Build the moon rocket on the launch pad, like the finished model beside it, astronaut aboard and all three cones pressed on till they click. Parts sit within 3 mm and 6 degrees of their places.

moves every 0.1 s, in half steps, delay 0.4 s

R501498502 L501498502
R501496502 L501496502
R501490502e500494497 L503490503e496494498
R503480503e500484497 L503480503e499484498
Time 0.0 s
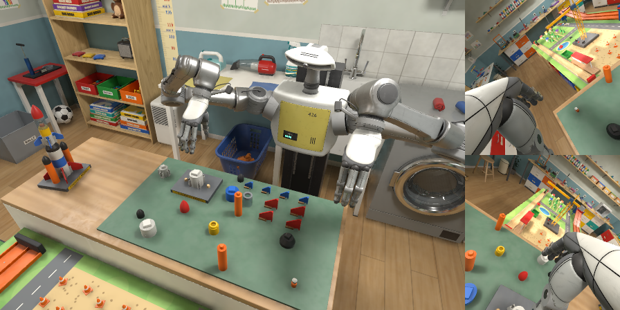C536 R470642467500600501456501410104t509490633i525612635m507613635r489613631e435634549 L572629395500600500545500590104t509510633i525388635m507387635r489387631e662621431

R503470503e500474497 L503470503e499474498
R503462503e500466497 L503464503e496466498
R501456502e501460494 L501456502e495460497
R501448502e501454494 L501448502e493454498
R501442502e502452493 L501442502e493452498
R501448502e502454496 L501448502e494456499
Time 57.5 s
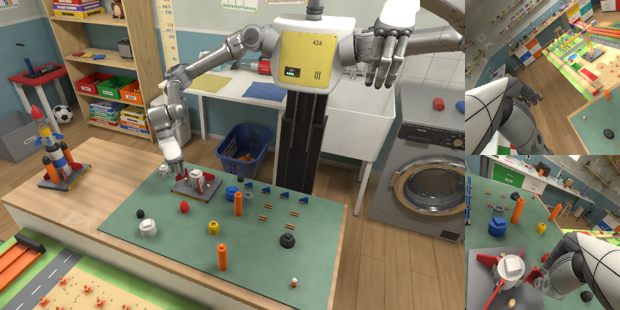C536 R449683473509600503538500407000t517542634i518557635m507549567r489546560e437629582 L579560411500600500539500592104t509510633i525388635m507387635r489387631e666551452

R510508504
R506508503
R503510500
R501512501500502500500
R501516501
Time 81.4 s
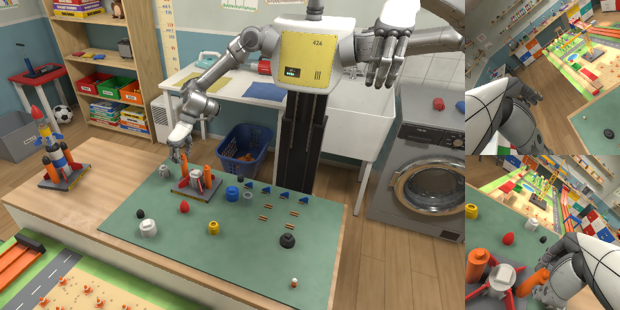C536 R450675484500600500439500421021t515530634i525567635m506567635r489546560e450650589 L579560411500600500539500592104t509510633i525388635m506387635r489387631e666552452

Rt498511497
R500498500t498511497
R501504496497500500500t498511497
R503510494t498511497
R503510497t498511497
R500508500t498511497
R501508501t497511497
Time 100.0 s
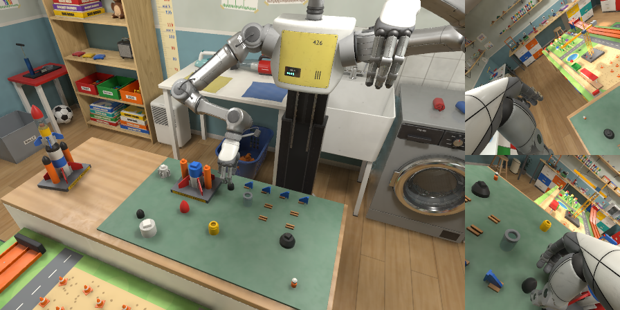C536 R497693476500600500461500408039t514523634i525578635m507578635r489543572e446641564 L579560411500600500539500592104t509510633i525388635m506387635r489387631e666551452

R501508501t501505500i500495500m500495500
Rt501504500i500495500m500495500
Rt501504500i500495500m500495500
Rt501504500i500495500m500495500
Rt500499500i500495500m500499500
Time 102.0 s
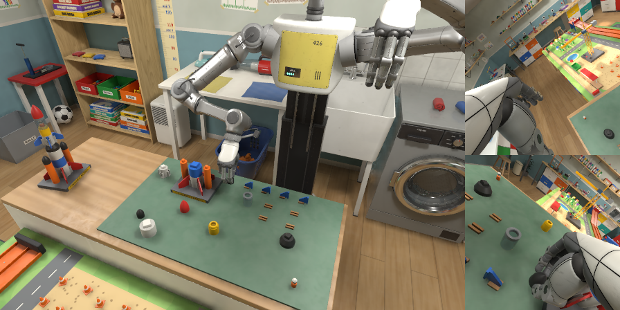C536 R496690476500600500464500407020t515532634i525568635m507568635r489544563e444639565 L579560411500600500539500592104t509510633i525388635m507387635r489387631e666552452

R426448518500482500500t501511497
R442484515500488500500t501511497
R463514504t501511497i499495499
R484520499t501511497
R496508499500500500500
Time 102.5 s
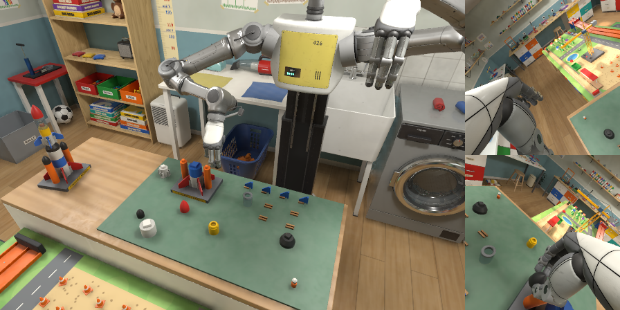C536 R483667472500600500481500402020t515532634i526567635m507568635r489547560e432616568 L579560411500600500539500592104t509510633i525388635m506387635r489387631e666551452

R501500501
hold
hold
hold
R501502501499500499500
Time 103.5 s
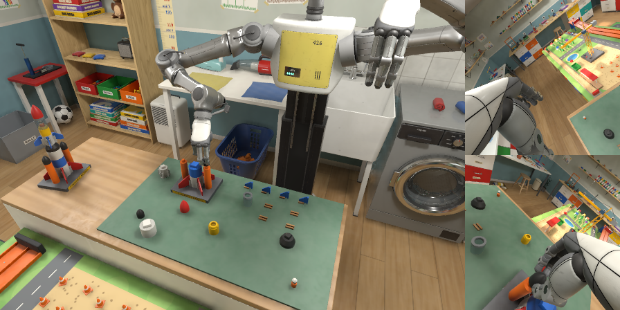C536 R474667473500600499486500401020t516532634i526567635m507568635r489547560e430611575 L579560411500600500539500592104t509510633i525388635m506387635r489387631e666551452

R503510503
R503510503
hold
hold
R500498503
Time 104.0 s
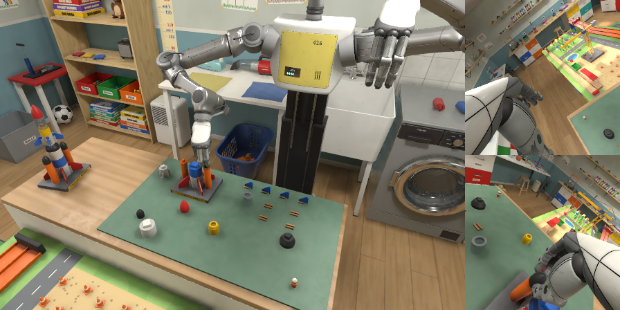C536 R474669473501600498486498401020t516532634i526567635m507568635r489547560e430613576 L579560411500600500539500592104t509510633i525388635m507387635r489387631e666551452

hold
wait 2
Rt501506499i499497499m500497499
Rt500499500i500499500m500499500
Ri500501500m500501500
hold
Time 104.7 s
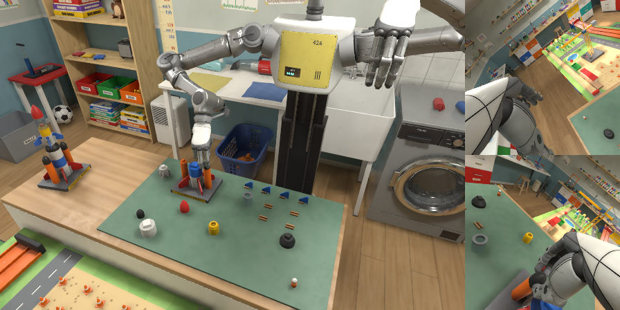C536 R474671473501600498486498401020t516532634i526567635m507568635r489547560e431614576 L579560411500600500539500592104t509510633i525388635m507387635r489387631e666551452

Rt500500499i500502500m500502500
Rt500499500i500502500
Rt499495500i500505500m500505500
Ri500506500m500505500r500498505
Rt500497500
Rr500499506
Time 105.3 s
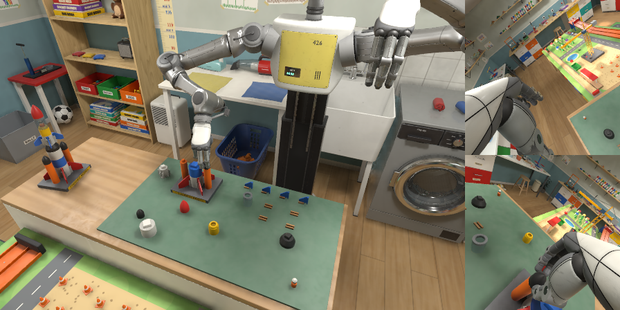C536 R474671473501600498486498401023t515530634i526569636m507570636r489547560e431614576 L579560411500600500539500592104t509510633i525388635m507387635r489387631e666551452

R501494501r500499506
R501484501
R501474501r500499503
R503468503r500499502
R494456497t500498500i500502500m500503500e491466492
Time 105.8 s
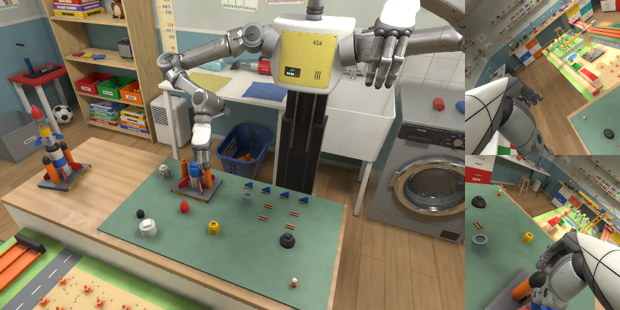C536 R474671473501600498486498401034t514526634i526576636m507575636r489545566e431614576 L579560411500600500539500592104t509510633i525388635m506387635r489387631e666551452

R480438489e488450492
R455446475e491452489
R428476460
R411512452501500501500
R406532448
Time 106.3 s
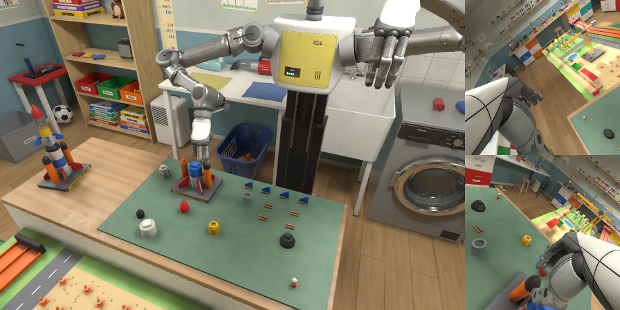C536 R473665473501600498486498401035t514525634i526576636m507576636r489543571e430609576 L579560411500600500539500592104t509510633i525388635m506387635r489387631e666552452

R408544449
R409548451
R411548452
R412548451500500503500
R412550451
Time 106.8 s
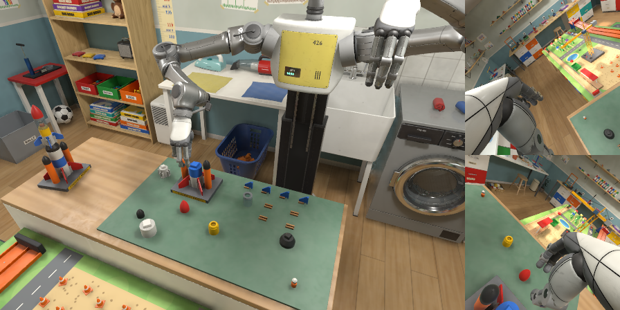C536 R455661463501600499486499401038t514524634i526578636m507578636r489543571e428602572 L579560411500600500539500592104t509510633i525388635m507387635r489387631e666551452

R412552451
R418556453
R422564457
R438562467500500503500
R460558479e531526441
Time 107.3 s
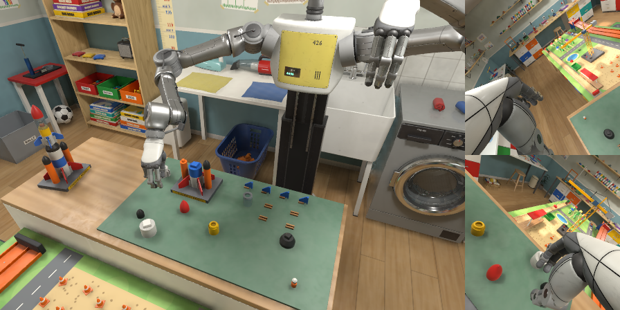C536 R432674449501600500487500401038t514524634i526578636m507578636r489543571e431607562 L579560411500600500539500592104t509510633i525388635m507387635r489387631e666551452

R483540489
R496520499
hold
hold
hold
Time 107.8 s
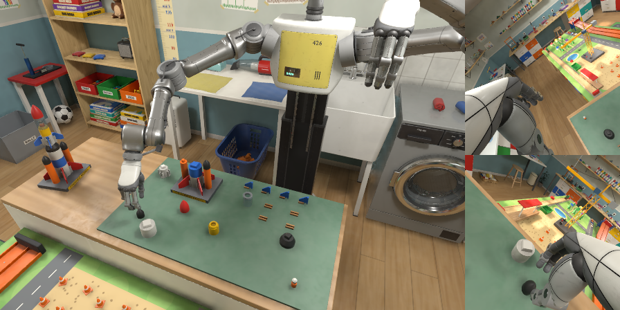C536 R414689439501600500487500401038t514524634i526578636m507578636r489543571e438613547 L579560411500600500539500592104t509510633i525388635m507387635r489387631e666551452

hold
hold
R504500501
hold
hold
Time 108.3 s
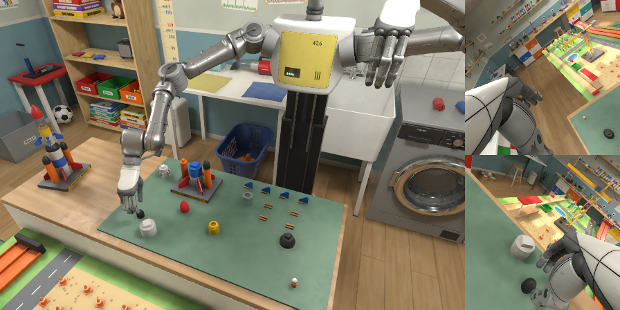C536 R413691439500600500487500401038t514524634i526578636m507578636r489543571e439615545 L579560411500600500539500592104t509510633i525388635m507387635r489387631e666552452

R503496503
hold
R503500503
R502516504
R503530506
R502534504
R503528503500502500500t500501501i500498500m500498500
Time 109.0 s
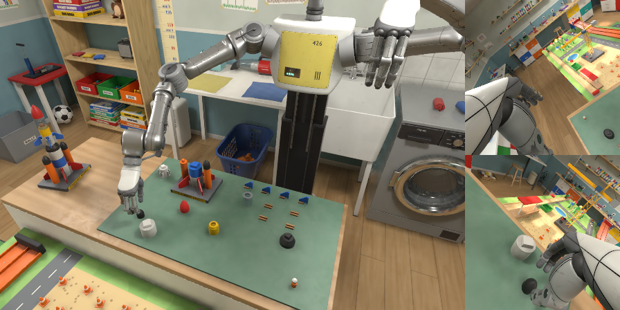C536 R413692439500600500487500401038t514524634i526578636m507578636r489543571e439615545 L579560411500600500539500592104t509510633i525388635m507387635r489387631e666552452

R503520503t501505501i500494500m500494500
R503514503t501505500
Rt501506500i500494500m500494500
Rt501506500i500494500m500494500
Ri500494500m500494500
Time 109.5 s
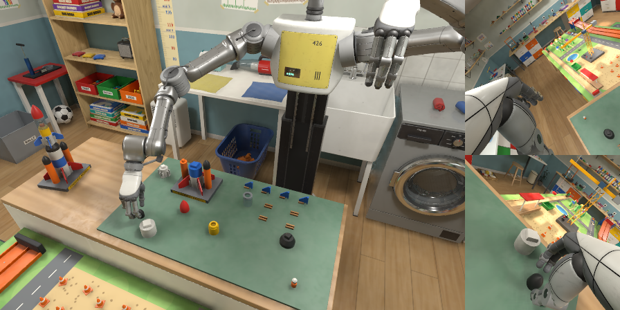C536 R413699439500600500486500401038t514524634i526577636m507578636r489543571e441619544 L579560411500600500539500592104t509510633i525388635m507387635r489387631e666552452

Rt500500499i500494500m500499500
Rt500504499i499498499m500498499
Rt501510498i499497499m499496498r500501498
Rt502515496i499496498m499494497r500500497
Rt501514496i499495498r500500497
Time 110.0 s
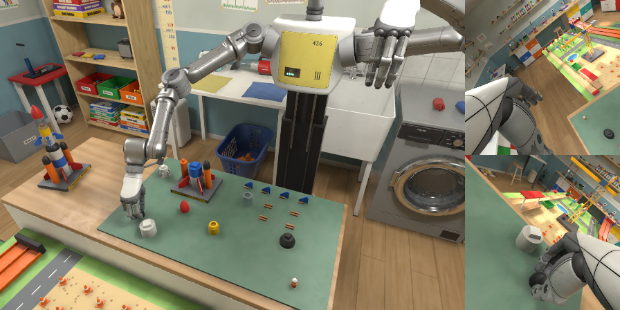C536 R413701439500600500486500401022t515531635i526568636m507569636r489543571e441620543 L579560411500600500539500592104t509510633i525388635m507387635r489387631e666552452

Rt501513497i499493498m500494498r500500497
Rt501512497m500493498r500500497
Rt501512497r500500497
Rt501512497r500500497
Rt501513497m500494498r500501497
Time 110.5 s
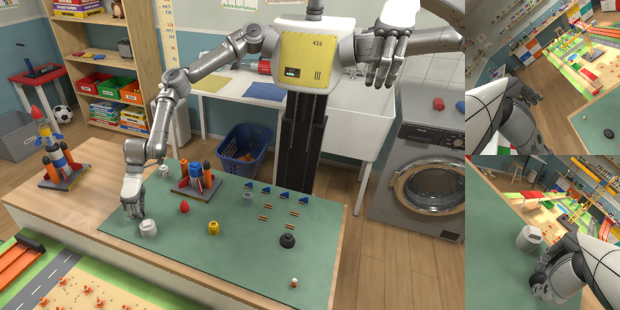C536 R413701439500600500486500401020t516532634i526568636m506569635r489543569e441620543 L579560411500600500539500592104t509510633i525388635m507387635r489387631e666552452

Rt501513497r500501497
R503496503t501513497r500501497
Rt501513497r500501498
Rt501513497
Rt500513497r500502499
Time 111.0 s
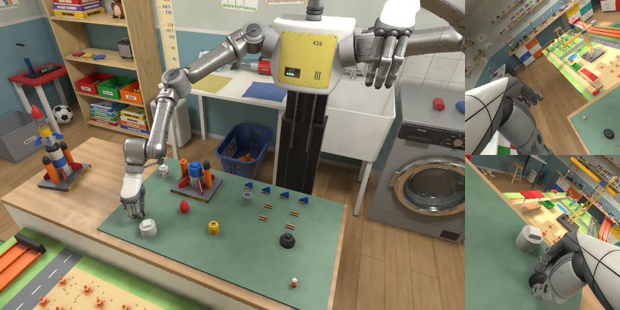C536 R413701439500600500486500401020t515532634i526567636m507568635r489544564e441620543 L579560411500600500539500592104t509510633i525388635m507387635r489387631e666552452

R502490504t500513496
R502476504t500513496
R509458511t500513496
R521440525t500512497
R534432543t500512497
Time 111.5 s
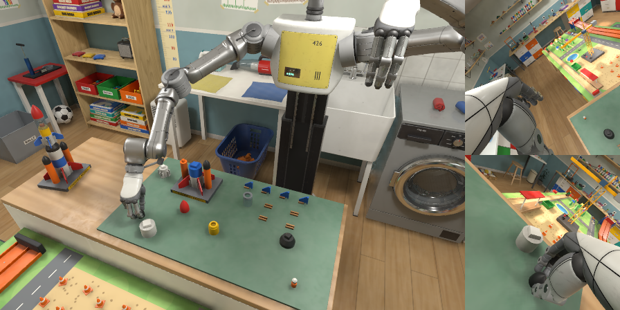C536 R413701439500600500486500401020t515532635i526567636m507568636r489546560e441620543 L579560411500600500539500592104t509510633i525388635m507387635r489387631e666552452

R549430559t500512497
R559434572t500513497e467462579
R563438576t500513497e471456575
R563442576t500513497e478462570
R565446577501498499500t500513496e482462569
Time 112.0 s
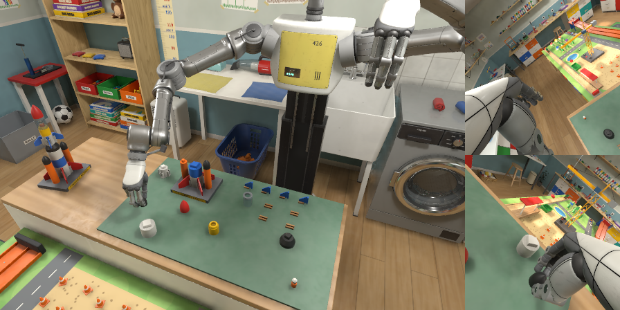C536 R418688445500600500486500401020t515532634i526567636m507568636r489547560e436614552 L579560411500600500539500592104t509510633i525388635m507387635r489387631e666552452

R565446577t500513496
R566446578t500513496
R566450578t500512497
R565460580t500512497
R555480568t500512497
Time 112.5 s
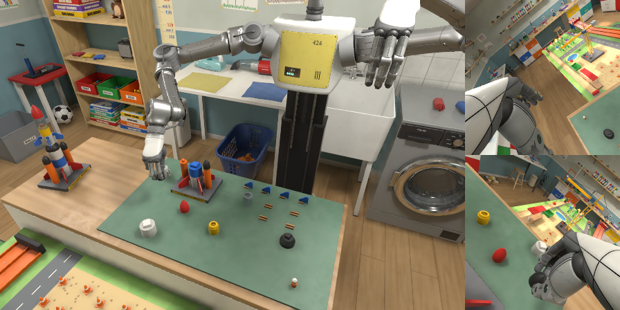C536 R433673463499600499486499401020t515532635i526567636m507568636r489547560e429604574 L579560411500600500539500592104t509510633i525388635m506387635r489387631e666551452

R538506547t500513497
R522516523t500513497
R510512510t500513497
Rt499513496
Rt499513496
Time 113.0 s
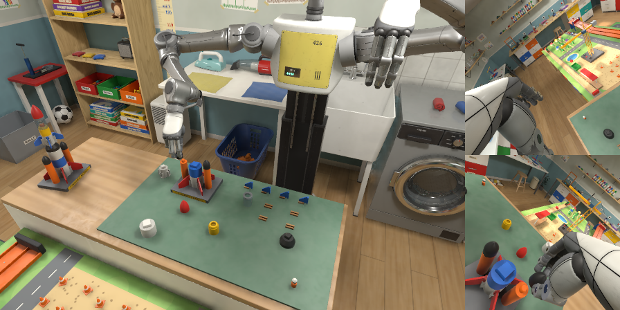C536 R448664482499600499486499401020t515532634i526567636m507568636r489547560e427595590 L579560411500600500539500592104t509510633i525388635m506387635r489387631e666552452

Rt499513496
R504498501t499512497
R503504500t499512497
R503508500t499513497
R503508500t499513497
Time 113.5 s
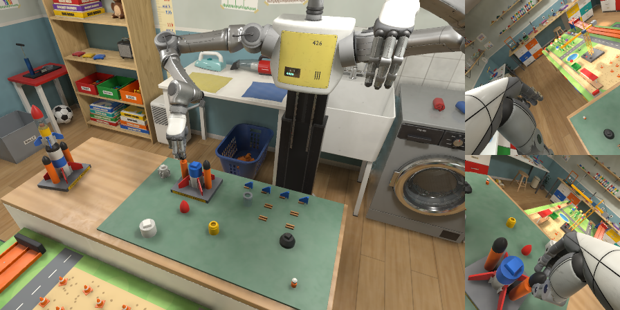C536 R450666483500600500486500401020t515532634i526567636m507568636r489547560e427596592 L579560411500600500539500592104t509510633i525388635m507387635r489387631e666552452

R501508501t499513496
R501508501t499513496
R503508503t499513496
R501510501t499512497
R501508501t499512497
